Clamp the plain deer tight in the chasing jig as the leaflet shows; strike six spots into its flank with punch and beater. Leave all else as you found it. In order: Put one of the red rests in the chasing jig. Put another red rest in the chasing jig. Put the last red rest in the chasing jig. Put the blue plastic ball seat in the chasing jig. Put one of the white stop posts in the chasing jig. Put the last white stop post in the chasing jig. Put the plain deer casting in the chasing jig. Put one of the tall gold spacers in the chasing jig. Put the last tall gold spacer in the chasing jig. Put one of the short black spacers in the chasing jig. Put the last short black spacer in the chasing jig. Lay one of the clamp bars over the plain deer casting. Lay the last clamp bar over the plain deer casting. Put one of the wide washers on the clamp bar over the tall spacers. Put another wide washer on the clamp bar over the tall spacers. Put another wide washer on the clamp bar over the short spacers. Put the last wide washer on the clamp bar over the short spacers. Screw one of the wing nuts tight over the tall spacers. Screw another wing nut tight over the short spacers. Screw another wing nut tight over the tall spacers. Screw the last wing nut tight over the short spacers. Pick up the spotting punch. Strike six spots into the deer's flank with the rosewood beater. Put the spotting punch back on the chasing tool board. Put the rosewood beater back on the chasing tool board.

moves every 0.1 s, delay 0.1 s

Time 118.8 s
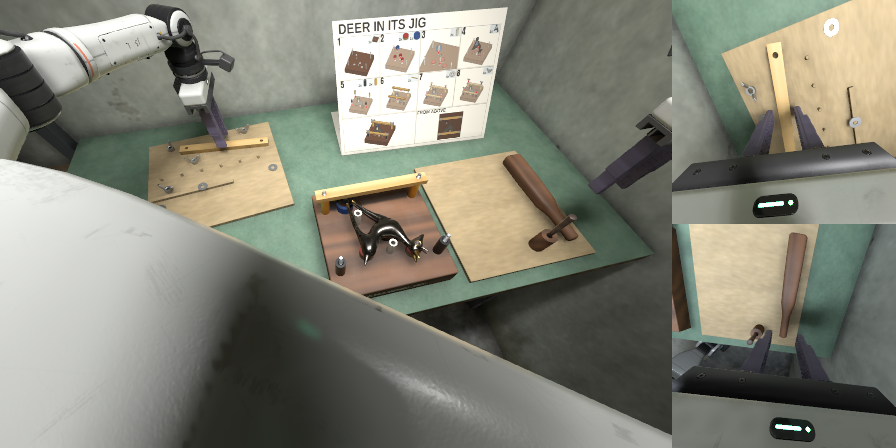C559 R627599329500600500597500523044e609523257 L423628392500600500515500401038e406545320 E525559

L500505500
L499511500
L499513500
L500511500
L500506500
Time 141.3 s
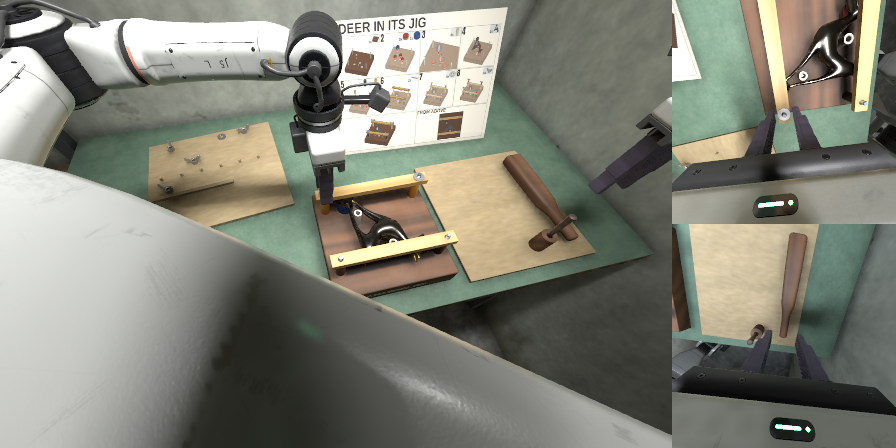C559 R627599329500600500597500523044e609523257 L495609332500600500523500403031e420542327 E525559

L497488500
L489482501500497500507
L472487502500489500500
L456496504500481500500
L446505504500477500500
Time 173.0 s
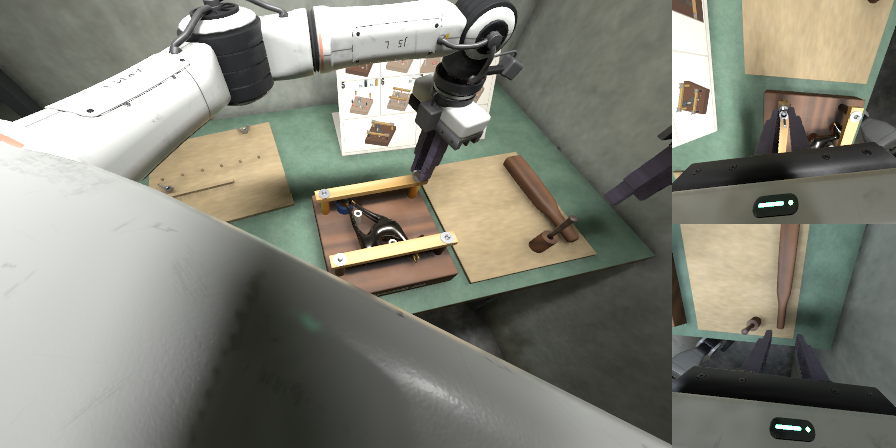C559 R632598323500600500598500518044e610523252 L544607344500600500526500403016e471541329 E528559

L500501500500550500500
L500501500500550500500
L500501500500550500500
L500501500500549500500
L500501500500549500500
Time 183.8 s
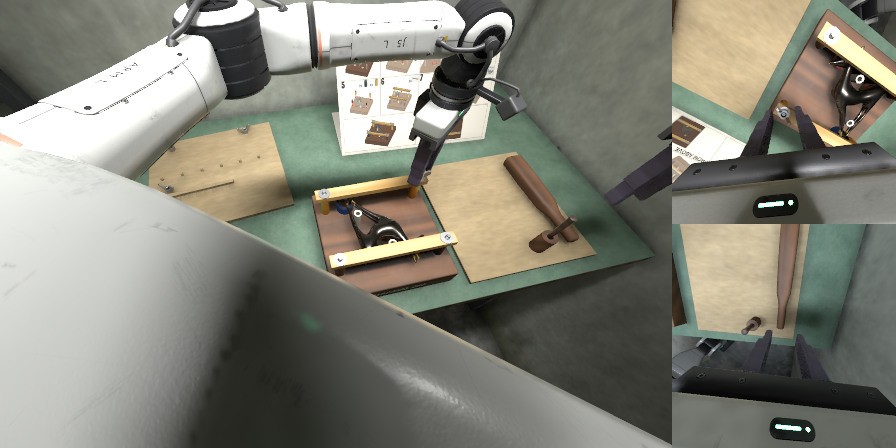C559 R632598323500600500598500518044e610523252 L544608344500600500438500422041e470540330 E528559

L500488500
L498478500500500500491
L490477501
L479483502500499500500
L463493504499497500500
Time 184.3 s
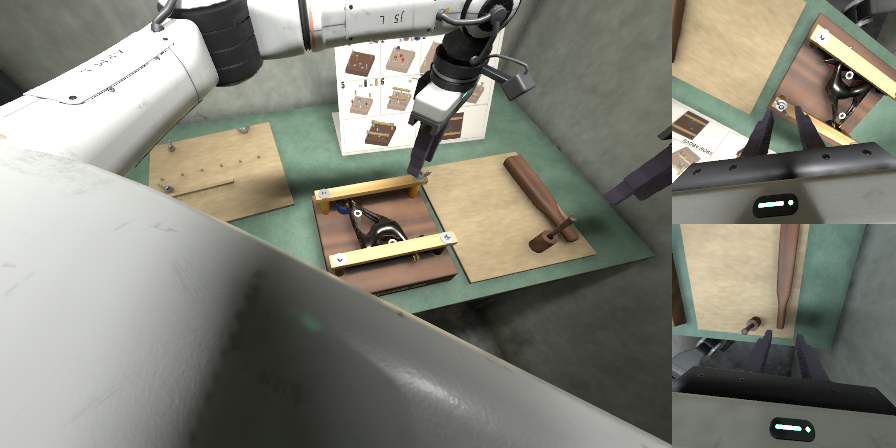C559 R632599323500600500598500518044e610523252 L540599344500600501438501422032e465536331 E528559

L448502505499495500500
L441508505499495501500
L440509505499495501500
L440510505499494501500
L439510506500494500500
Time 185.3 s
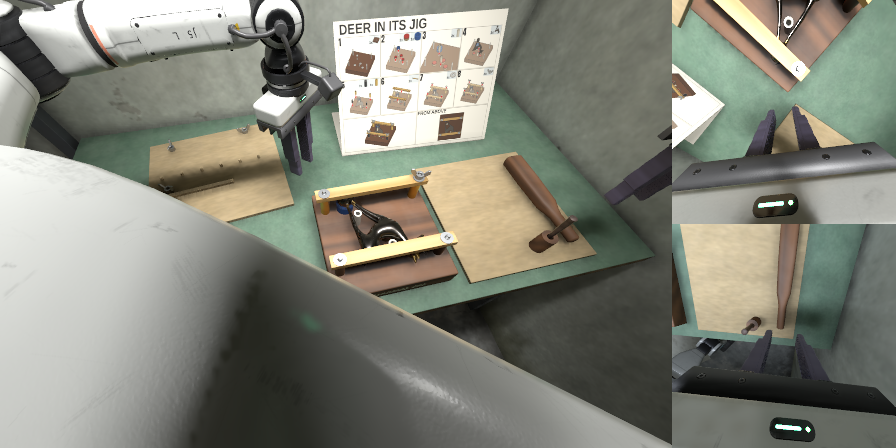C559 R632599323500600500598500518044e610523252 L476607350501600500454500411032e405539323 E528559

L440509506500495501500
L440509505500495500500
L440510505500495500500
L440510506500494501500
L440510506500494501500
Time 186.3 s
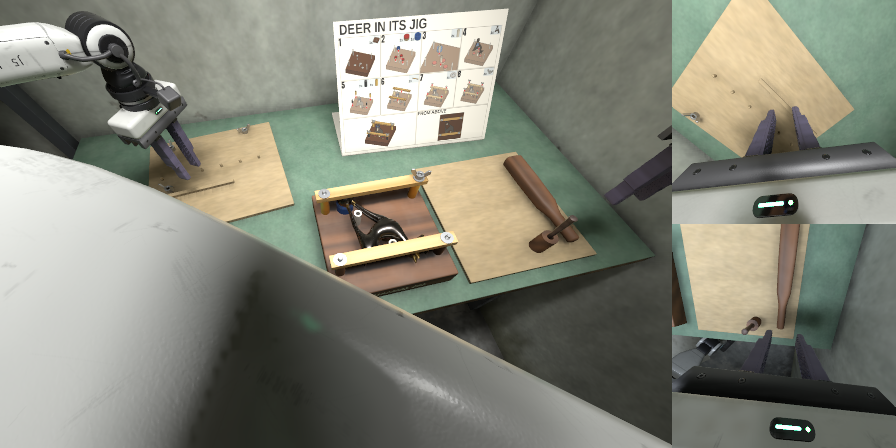C559 R632598323500600500598500518044e610523252 L410618355500600500473500404032e376533291 E528559

L454511504500496500500
L471515503500497501500
L487517502
L497512501
hold
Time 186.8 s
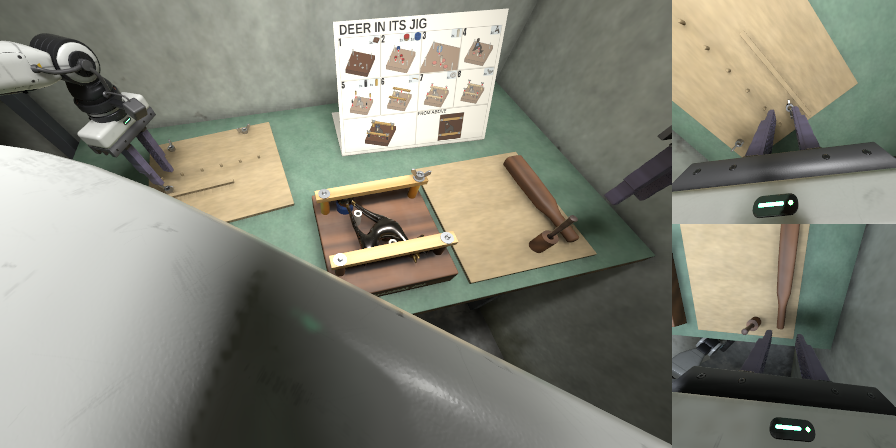C559 R632599323500600500598500518044e610523251 L396625357500600500477500403032e375532289 E528559

hold
hold
Re500500501 L499505494500496500500e498502495
L499510489500493500500
L499513492
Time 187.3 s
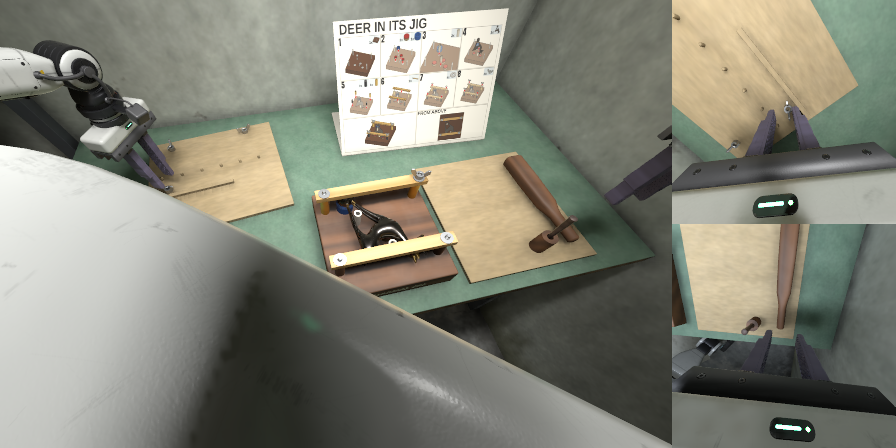C559 R632598323500600500598500518044e610523252 L396627354500600500482500402032e374532288 E528559

L499515496
L500510500
hold
hold
L500500500500500500469
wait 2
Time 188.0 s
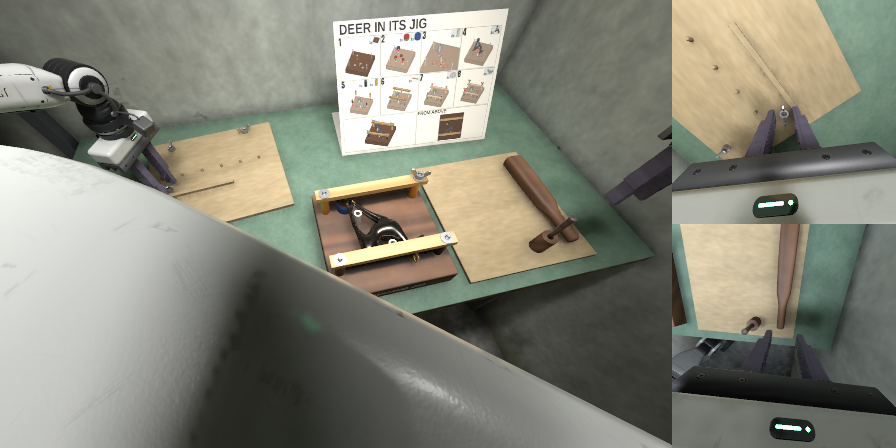C559 R632598323500600500598500518044e610523252 L396631354500600500483500401032e375533289 E528559

hold
hold
hold
hold
hold
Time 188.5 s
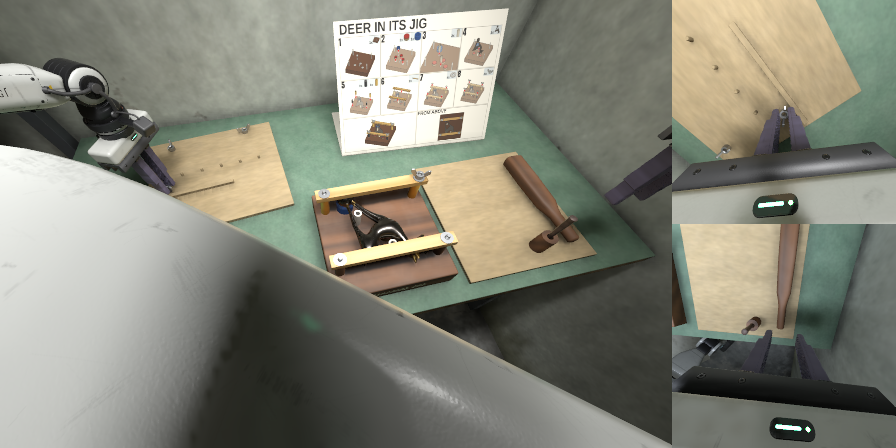C559 R632598323500600500598500518044e610523252 L396632354500600500483500401016e375533289 E528559

L503489499
L508479497500499500500
L524478492500497500500
L542482488500495500500
L552483485500494500500
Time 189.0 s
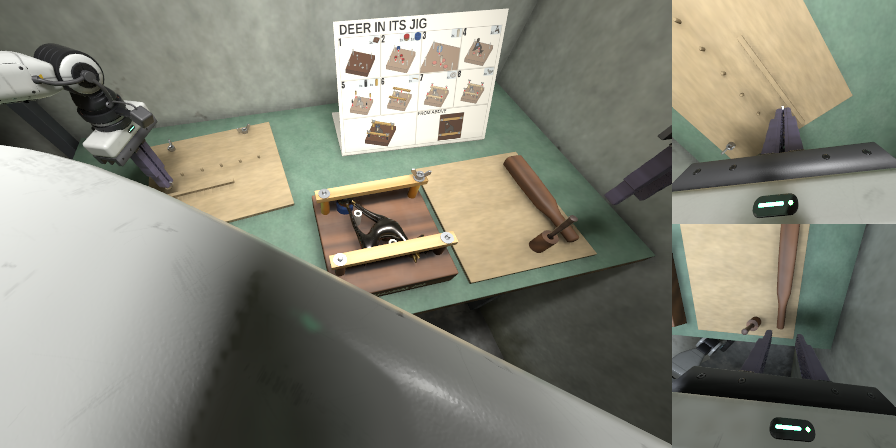C559 R632598323500600500598500518044e610523252 L403624351500600500486500401003e374532287 E528559

L555484484500493500500
L556485483499493499500
L557485483499494499500
L557485483500494500500
L556485483500493500500
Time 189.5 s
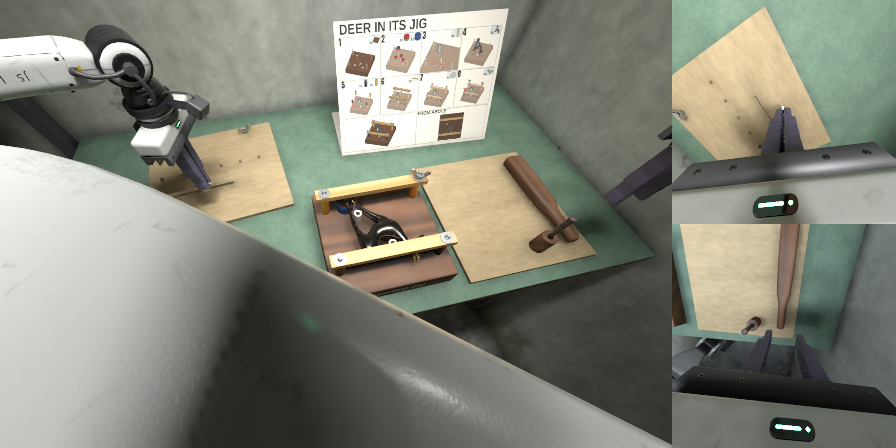C559 R632598323500600500598500518044e610523252 L434615342500600500498500400003e379534296 E528559

L556485483499493499500
L556484483499493499500e527505535
L556484483500493500500e532501537
L556485483500494500500e538503537
L556486483500494499500e543505535
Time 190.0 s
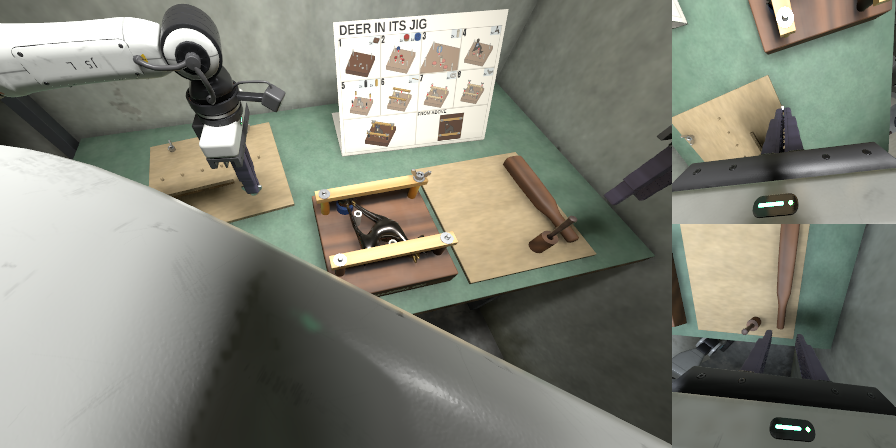C559 R632599323500600500598500518044e610523252 L464607333499600500511501401003e395537315 E528559

L557486483499493499500e549502534
L557489483499493499500
L557492483500493500500
L558496483500493500500
L559500483500494499500
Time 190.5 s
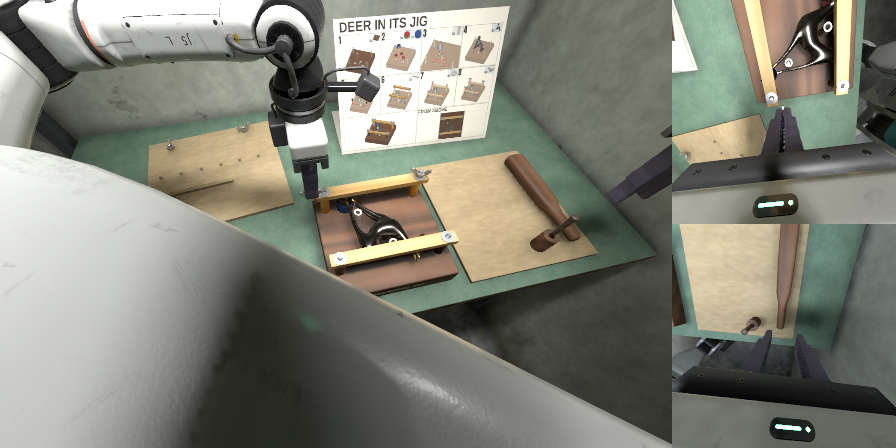C559 R632597323500600500598500518044e610522252 L496600324499600500523500403003e425537331 E528559

L559502482500494499500
L558502482500493499500
L558501483501493499500
L558501483501494499500
L556502483500494499500
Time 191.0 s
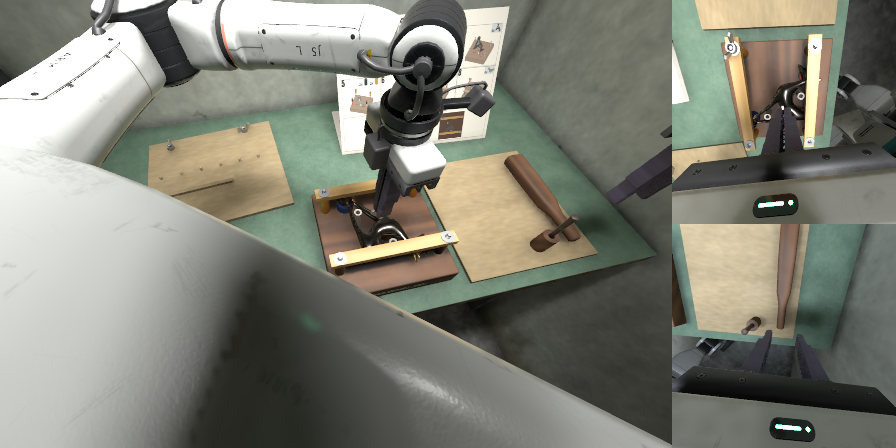C559 R632598323500600500598500518044e610522252 L528600314499600500535500406003e459539333 E528559

L551503485500494499500
L538505490500496498500
L523507494501498498500
L510506498
hold
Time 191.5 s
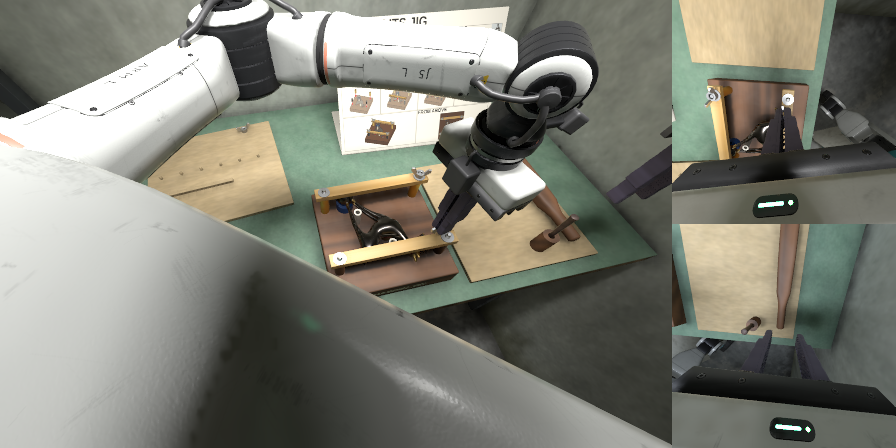C559 R632598323500600500598500518044e610522252 L548603308500600500542500409003e476540327 E528559

hold
hold
L507499500
L513498500
L512500500
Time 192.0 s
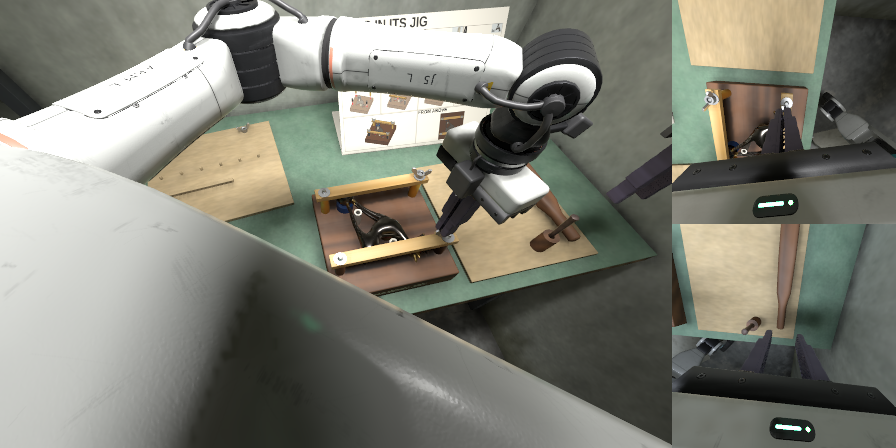C559 R632597323500600500598500518044e610522252 L550603308500600500542500409003e478539326 E528559

L506503501
L502505501
L500506500500503500500
L500504499500520500500
L500502500501539500500
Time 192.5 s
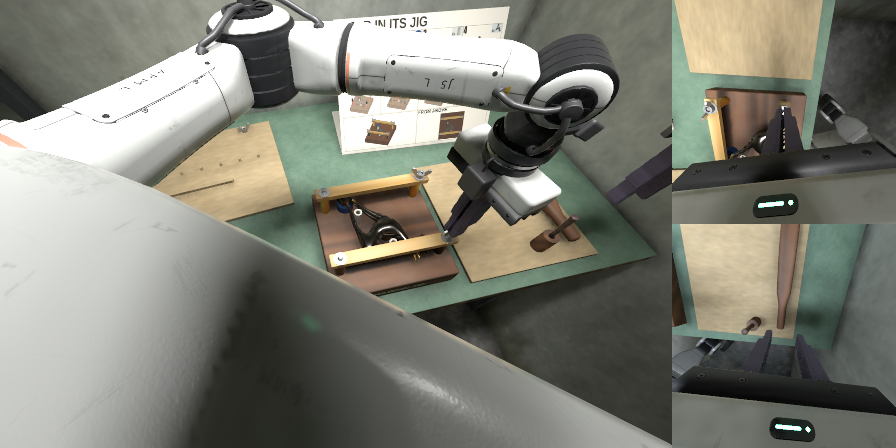C559 R632598323500600500598500518044e610522252 L553605308500600500537500407004e480540326 E528559

L500501500500548500500
L500501500500549500500
L499501500500550500500
L499500500500550500500
L499500500500550500500
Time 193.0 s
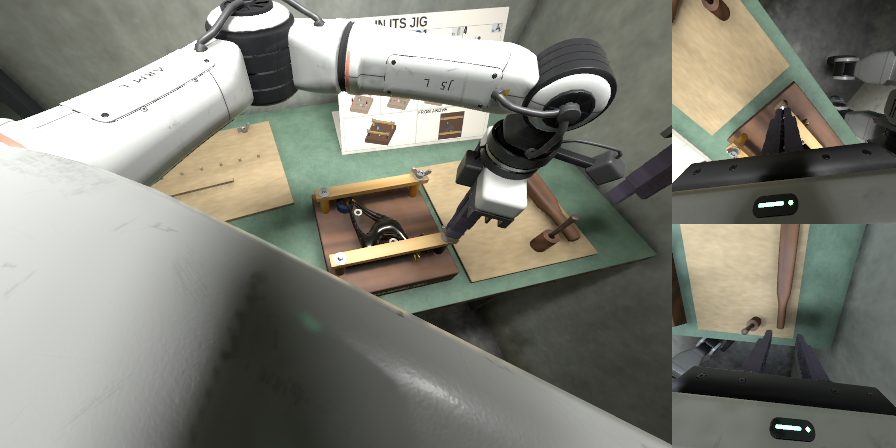C559 R632598323500600500598500518044e610522252 L553605308500600500450500413003e480539326 E528559

L499501500500549500500
L499501500500549500500
L499501500500550500500
L499500500500550500500
L499500500500550500500
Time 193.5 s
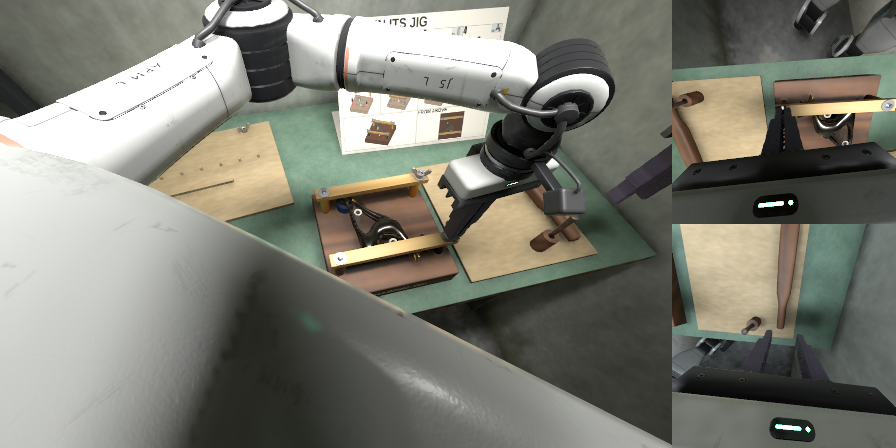C559 R632598323500600500598500518044e610522252 L553605308500600500401500489003e479538326 E528559

L499500501500550500500
L499500501500546500500
L499500501501528500500
L499500501501510500500
hold
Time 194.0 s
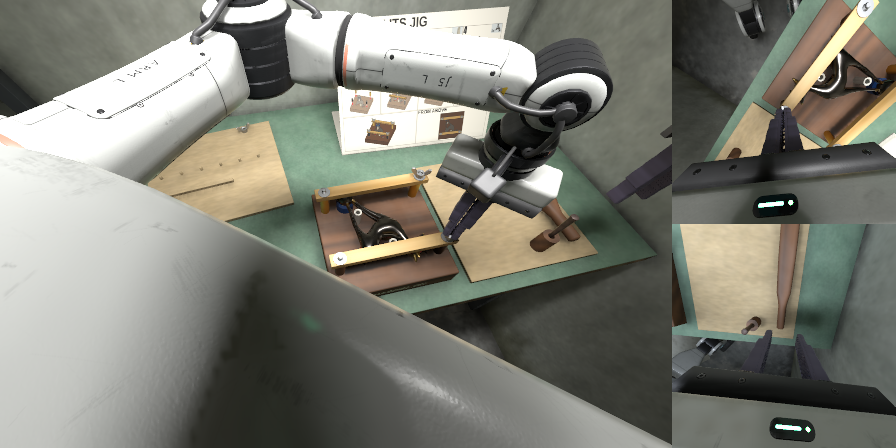C559 R632598323500600500598500518044e610522252 L552605308500600500418500557003e479537326 E528559

hold
L500500500500500500537
hold
hold
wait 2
L500500500
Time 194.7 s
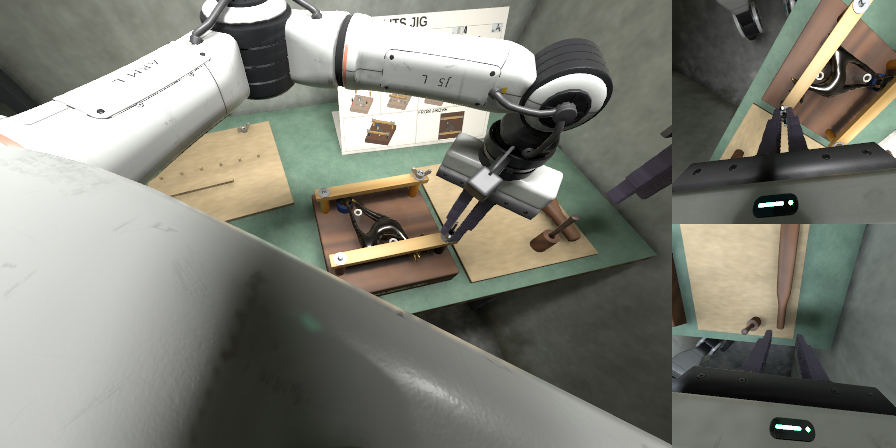C559 R632598323500600500598500518044e610522252 L552605308500600500418500558032e479537326 E528559

hold
hold
L500501500
L503503499
L508506499500499500500
L512505507500492500500
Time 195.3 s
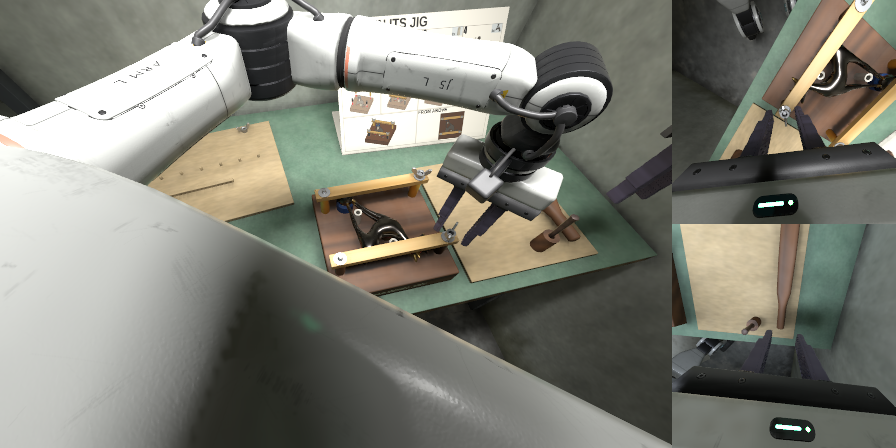C559 R632598323500600500598500518044e610522252 L554606308500600500418500557040e481538325 E528559

L515502515500484500500
L520500509500481500500
L523500498500480500500
L515500488501480500500
L506500482501481499500
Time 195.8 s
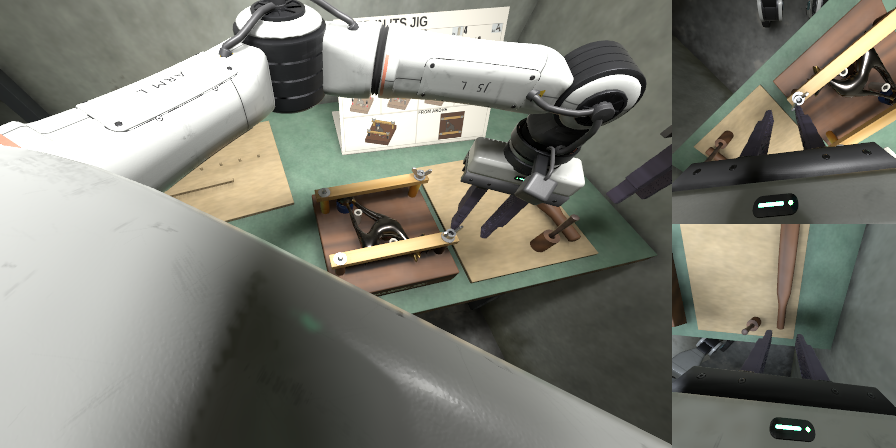C559 R632598323500600500598500518044e610522252 L563607309499600500403499526041e489538320 E528559

L499500481500481499500
L495500480499481500500
L485500489499480500500
L478500500500480500500
L479500512500480500500
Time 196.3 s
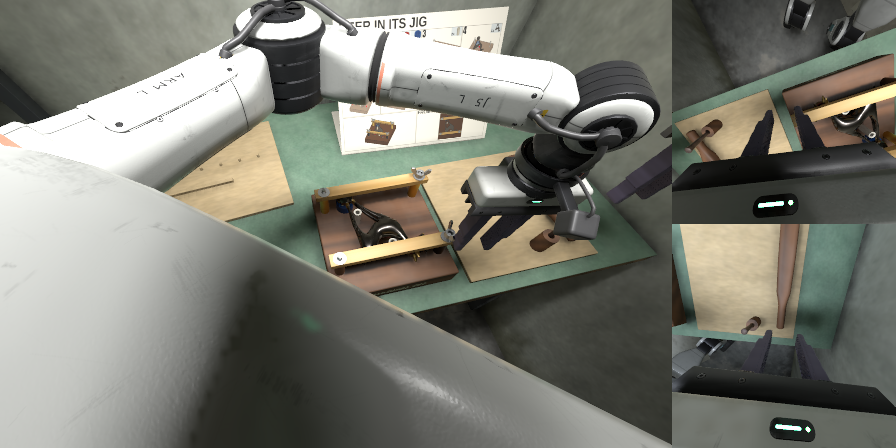C559 R632598323500600500598500518044e610522252 L558607303500600500401500490040e485539323 E528559

L486500522500481500500
L491500527499481501500
L494501529500480501500
L505500524500480500500
L516500517500481500500
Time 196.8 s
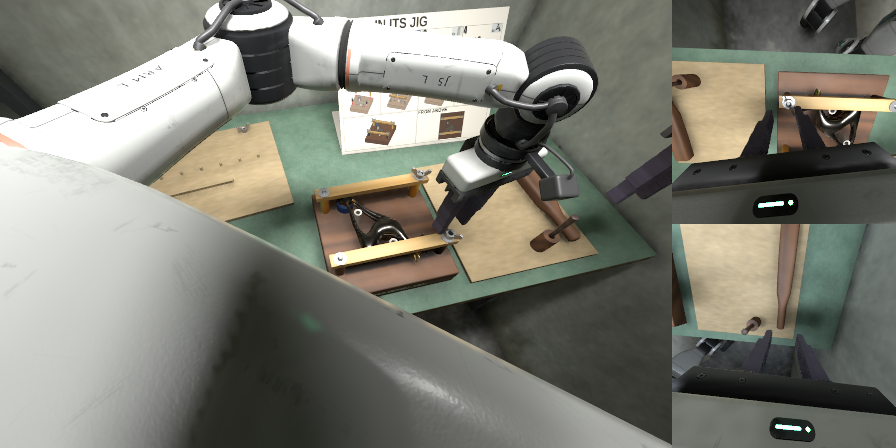C559 R632597323500600500598500518044e610522251 L554607316500600499411500454041e480539326 E528559

L519500504501481500500
L517500493501481500500
L514499487501481500500
L512499483500481499500
L500500481500481499500
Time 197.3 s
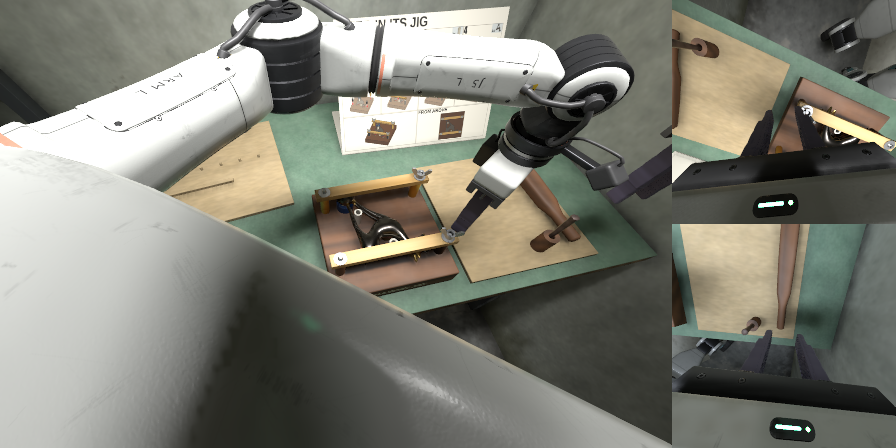C559 R632598323500600500598500518044e610522252 L562607313500600500434500425040e488539321 E528559

L486501483500480500500
L478501492500480500500
L474501502500481500500
L473500510499481500500
L475500514499480501500
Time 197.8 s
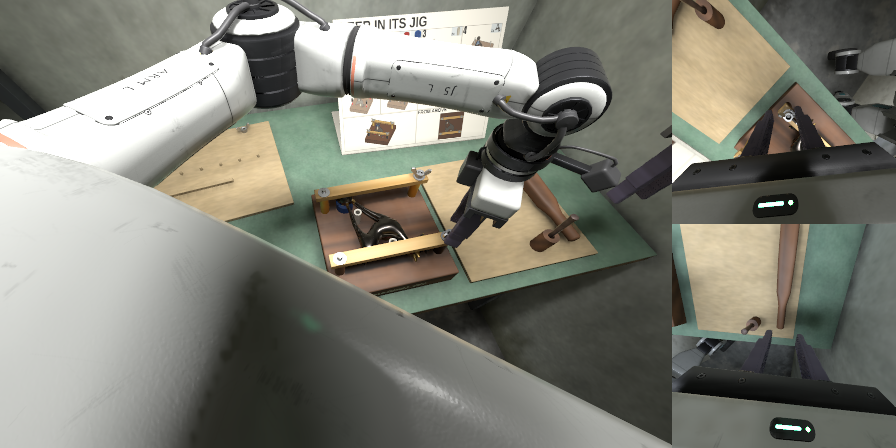C559 R632598323500600500598500518044e610522252 L552607311501600500465500406040e478540327 E528559

L485500519500480501500
L497501523500481501500
L508501518500481500500
L515500510500481500500
L519500502501481500500
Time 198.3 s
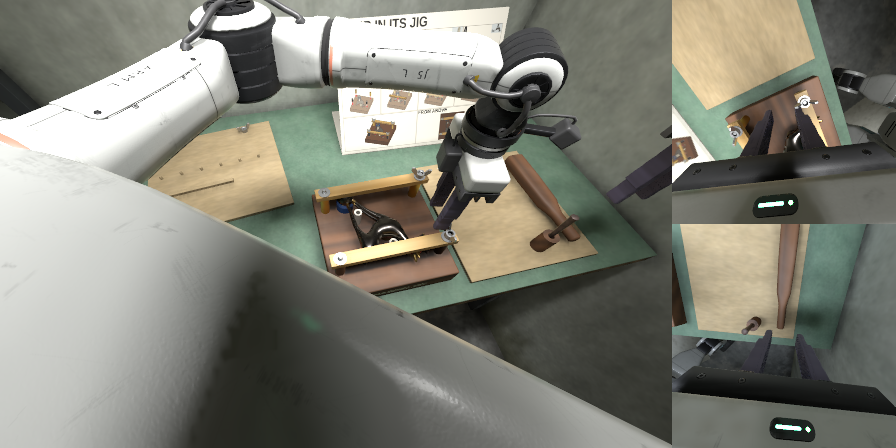C559 R632597323500600500598500518044e610522251 L551607319500600499501499400041e476540327 E528559

L520500498501480500500
L514500488500480499500
L505500479500481499500
L493500478500481499500
L483500480500481500500
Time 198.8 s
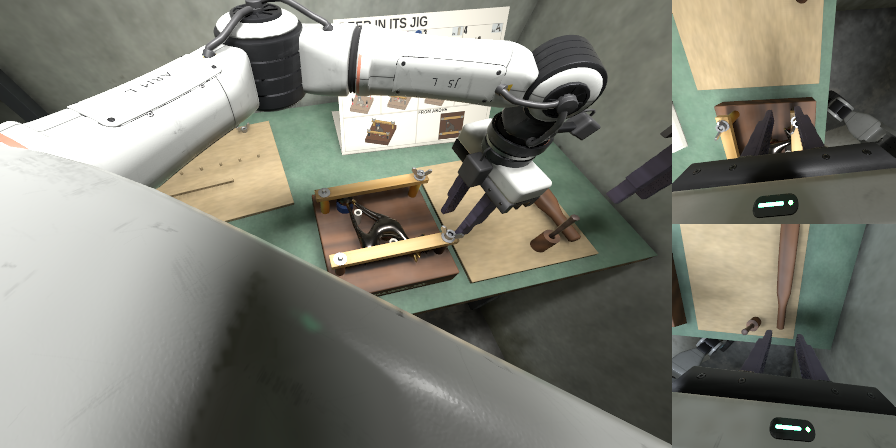C559 R632598323500600500598500518044e610522251 L555607313500600500538500407040e481540325 E528559

L475501485500480501500
L473501489499480501500
L475500501499481500500
L480500512500481500500
L491500517500481501500
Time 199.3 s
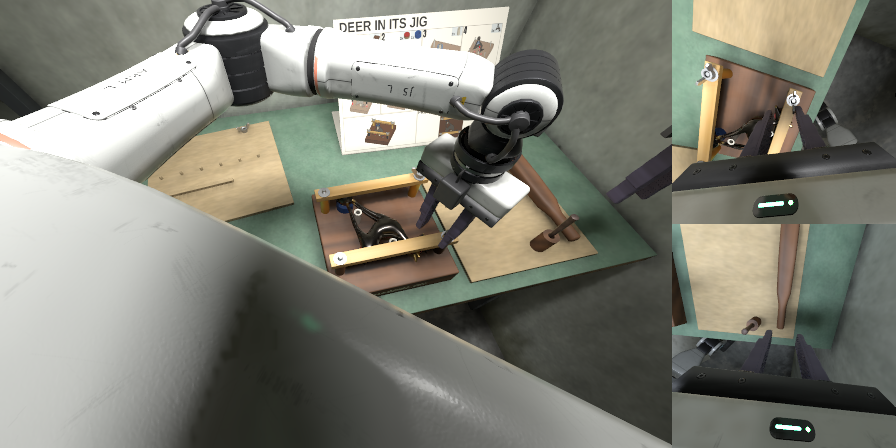C559 R632598323500600500598500518044e610522252 L543607310501600500569500427041e470542330 E528559

L503500518500480501500
L511500517500480500500
L514500515500480500500
L518500503500481500500
L519500490501481500500
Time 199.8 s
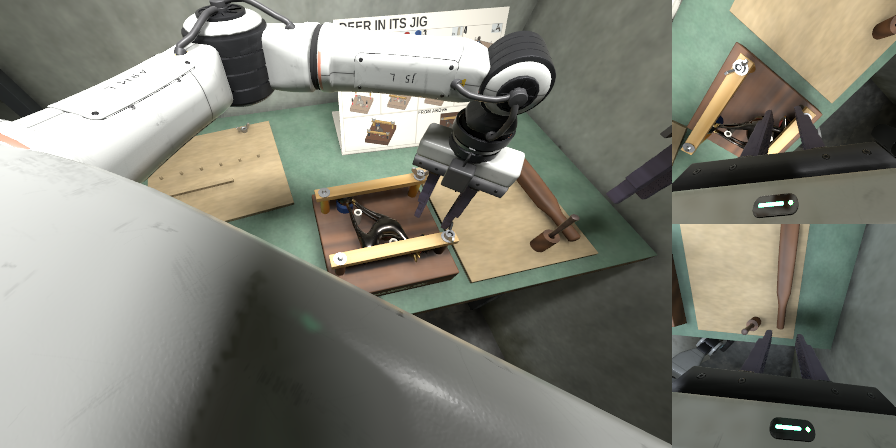C559 R632598323500600500598500518044e610522251 L548608317500600499590500457040e474542328 E528559

L512500480501481500500
L504501476500482500500
L503501482500489499500
L505501490500497499460
L504501497500500500500
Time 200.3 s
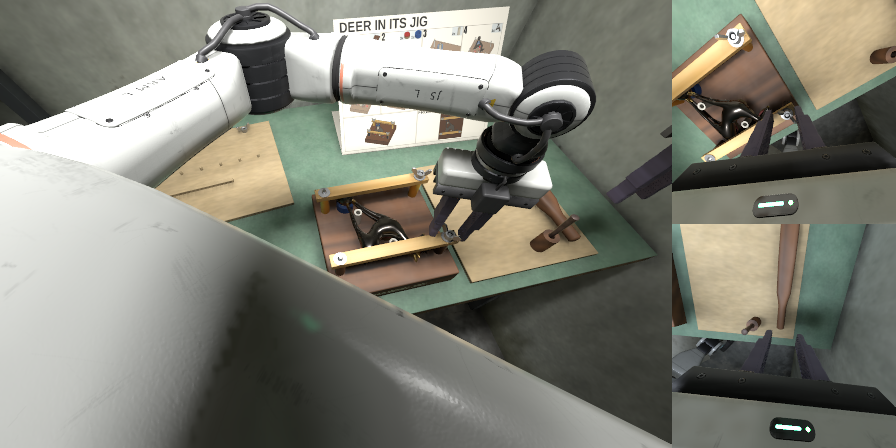C559 R632597323500600500598500518044e610522252 L552608308500600500598500481040e479542326 E528559

hold
hold
hold
hold
hold
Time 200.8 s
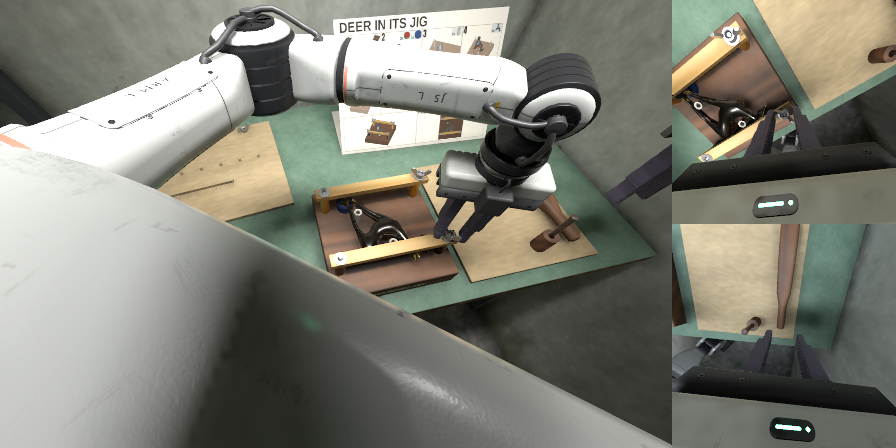C559 R632598323500600500598500518044e610522252 L552608308500600500598500481016e479543326 E528559

hold
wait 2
L499500501500521500500
L499500501500542500500
L499500501500550500500
L500500501500551500500
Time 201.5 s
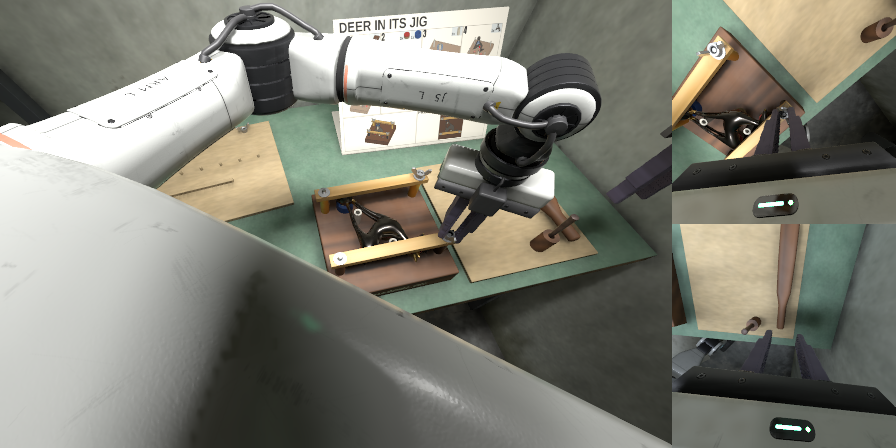C559 R632598323500600500598500518044e610522252 L552608308500600500583500444016e479542326 E528559

L500500501500551500500
L500500501500551500500
L500500501500550500500
L500500501500550500500
L500500501500550500500
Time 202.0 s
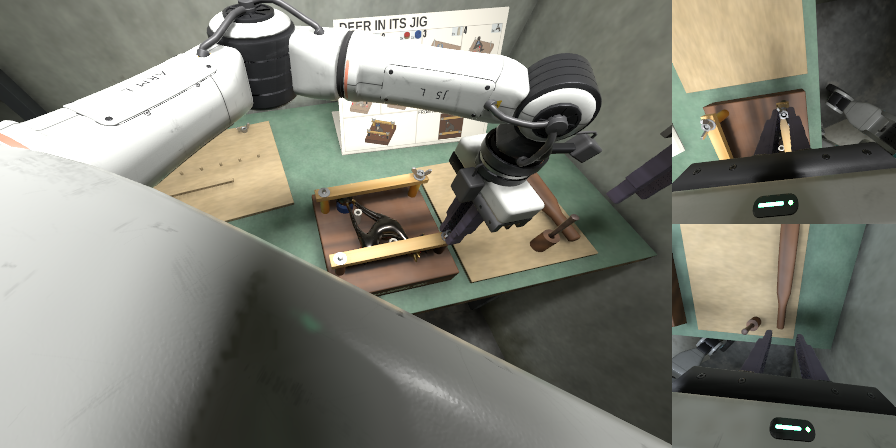C559 R632598323500600500598500518044e610522252 L552608308500600500503500400016e479540326 E528559

L500500501500550500500
L500500501500551500500
L500500501500552500500
L500500501500553500500
L499500501500551500500
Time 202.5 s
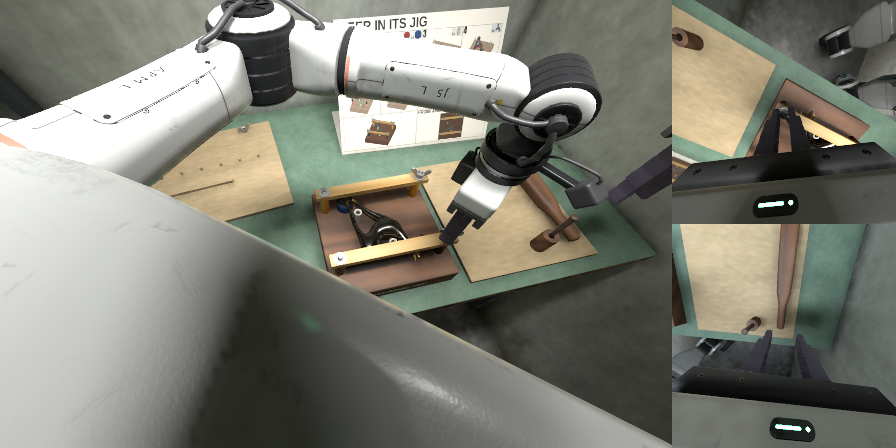C559 R632598323500600500598500518044e610522252 L552608308500600500422500437017e479539326 E528559

L500500500500498500500
hold
hold
hold
hold
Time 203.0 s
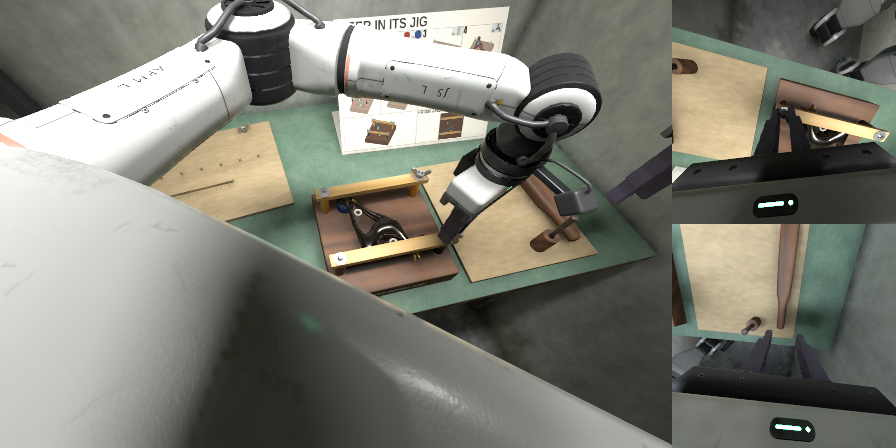C559 R632598323500600500598500518044e610522252 L552608308500600500419500442016e479539326 E528559

L500500500500501500524
hold
hold
hold
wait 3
L500491500
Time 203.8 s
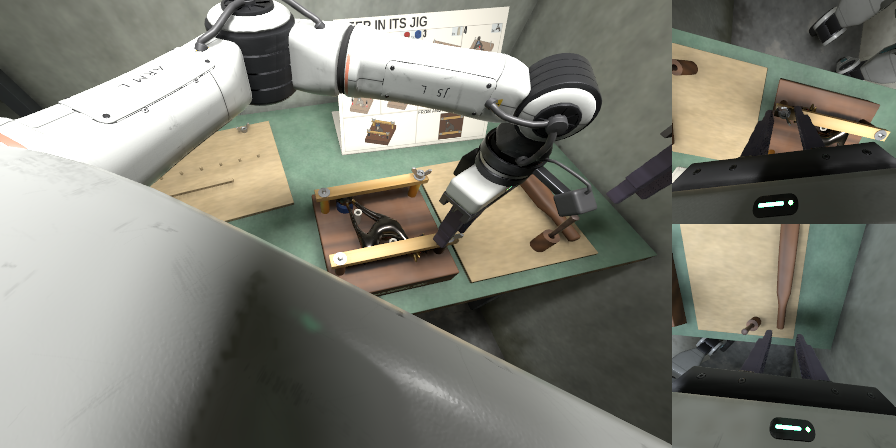C559 R632598323500600500598500518044e610522252 L552608308500600500418500442040e479539326 E528559

L500479500500500500491
L492476504500497500500
L481481509500492500500
L466490517500484500500
L453498524500477500500
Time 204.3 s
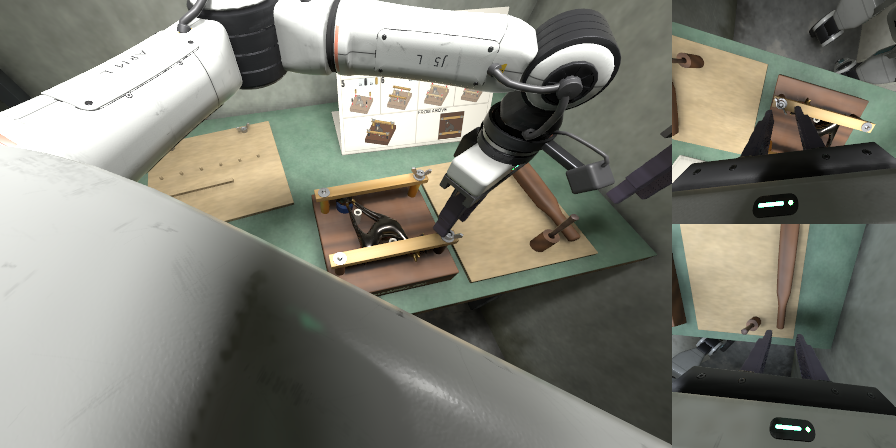C559 R632598323500600500598500518044e610522252 L547599311500600500423500436031e471534330 E528559

L446503528499474500500
L444504529499473501500
L443504529499473501500
L443503529500473501500
L443503529500473501500
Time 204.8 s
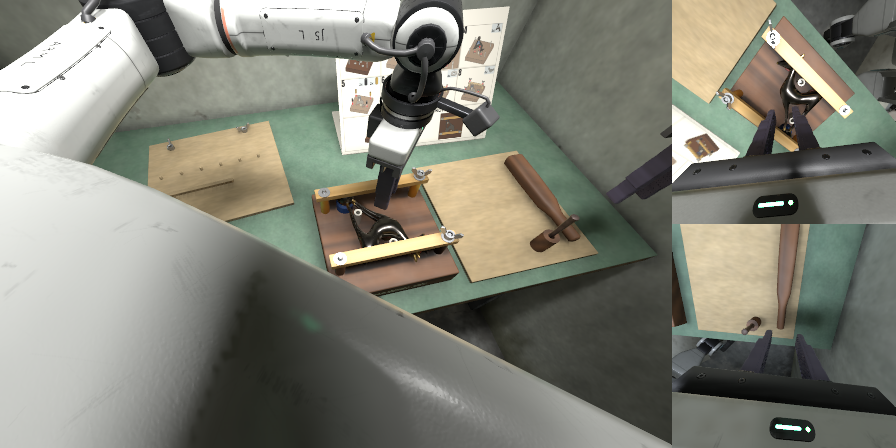C559 R632598323500600500598500518044e610522252 L517600326501600500464500407031e438536334 E528559

L443503529500473501500
L443504528500473501500
L444505528500473501500
L444506529500473501500
L444508529500473501500
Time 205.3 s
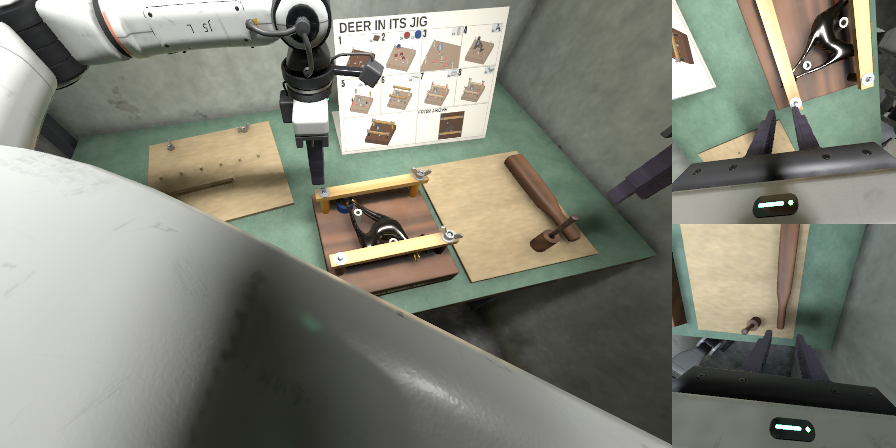C559 R632598323500600500598500518044e610522252 L486602342501600500515500401031e409537325 E528559

L444509529500473501500e463497478
L444510529500473500500
L444509529500473500500
L444510528500473501500
L444510528501473501500
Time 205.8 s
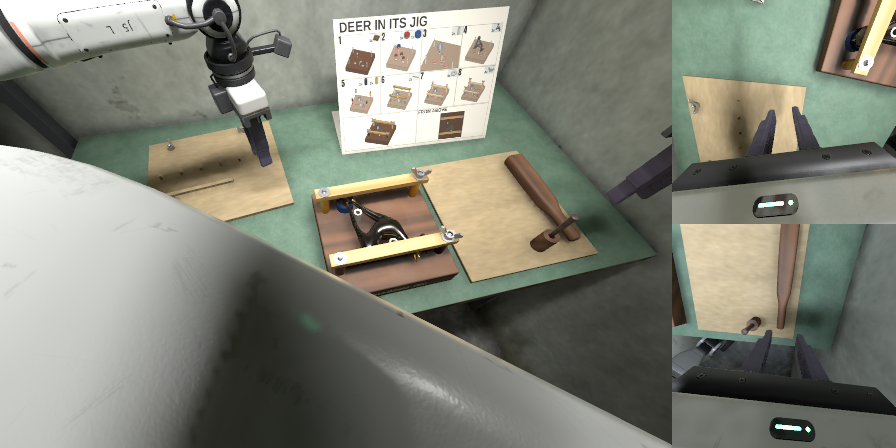C559 R632597323500600500598500518044e610522252 L455607357501600499562499422031e392536313 E528559

L445510529501473501500
L444510529500473501500
L444510529500473500500
L444510529501473500500
L444509529501473501500
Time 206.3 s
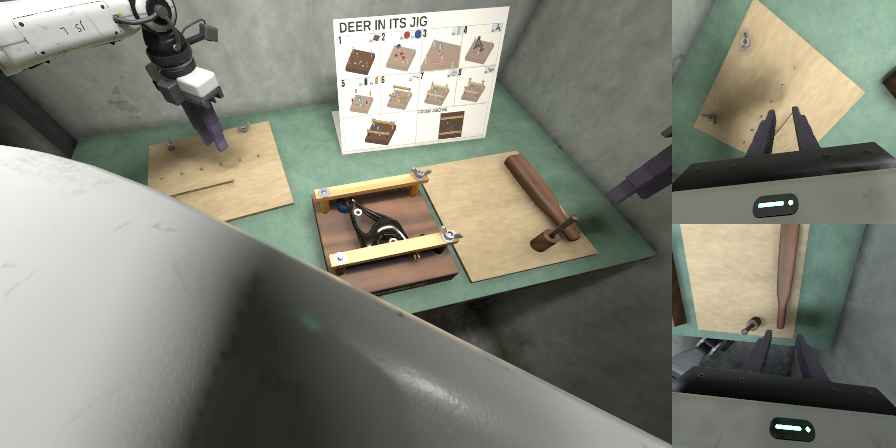C559 R632597323500600500598500518044e610522251 L424613373501600499593499463031e387537308 E528559

L445509529501473501500
L445510529501473501500e511502513
L449510526500475501500e517502517
L456509525501478501500
L467513519501484501500
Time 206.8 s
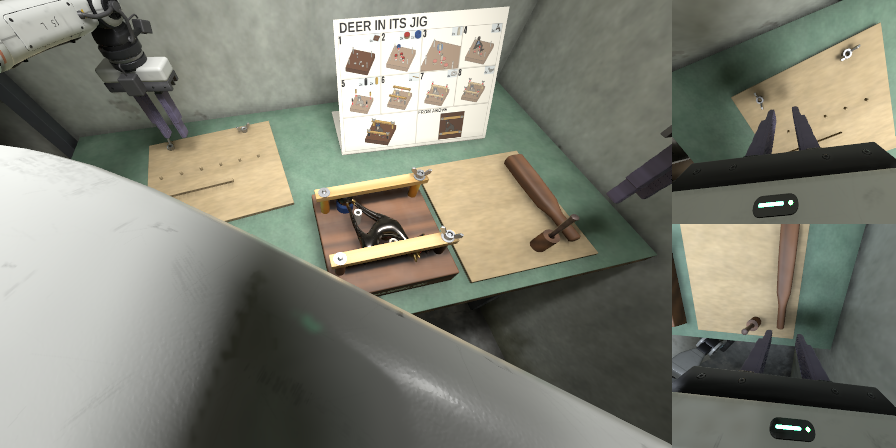C559 R632597323500600500598500518044e610522252 L394618387501600499599499512031e395539315 E528559

L482518510501491501500
L494516505
hold
hold
L501500500
